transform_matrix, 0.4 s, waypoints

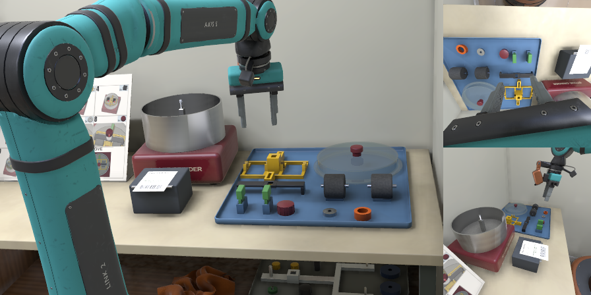R 475 -342 982, 16 -2 -99, 19 98 1, 54. Camera -727 -94 1369, 93 -13 -34, -17 -98 -11
matrix: -0.970 0.185 0.155 0.475 0.185 0.983 -0.018 -0.342 -0.156 0.011 -0.988 0.982; gripper: 0.054

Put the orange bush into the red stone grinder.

matrix: -0.845 0.425 0.323 0.399 0.396 0.905 -0.154 -0.471 -0.358 -0.002 -0.934 0.891
